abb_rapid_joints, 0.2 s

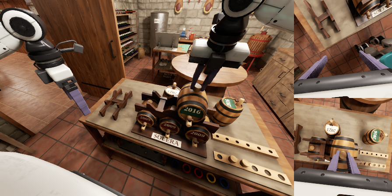R joints 107 18 -81 85 91 -99 67, 520 -52 328, 26 0 -97, 0 -100 0, 27. L joints 102 86 -77 122 105 -111 18, 320 390 269, 0 0 -100, -34 -94 0, 128. Torso joints 399. Base. Head 20 42. Camera 149 29 555, 70 25 -67, 34 -94 0
T_ROB_R: MoveAbsJ [106.9,18.0,-81.1,84.8,91.0,-99.3,67.0], vmax, fine, tool0;
T_ROB_R: g_MoveTo 27.1;
T_ROB_L: MoveAbsJ [101.8,86.0,-76.6,121.7,104.6,-110.6,18.4], vmax, fine, tool0;
T_ROB_L: g_MoveTo 127.9;
Set_torso [399.3];
Set_base [0.0,0.0,0.0];
Set_head [20.0,42.1];

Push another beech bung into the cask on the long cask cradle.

T_ROB_R: MoveAbsJ [106.4,18.2,-81.3,85.3,90.6,-98.9,67.2], vmax, fine, tool0;
T_ROB_R: g_MoveTo 0.2;
T_ROB_L: MoveAbsJ [101.8,85.9,-76.6,121.7,104.6,-110.6,18.4], vmax, fine, tool0;
T_ROB_L: g_MoveTo 128.0;
Set_base [0.2,-0.1,0.0];
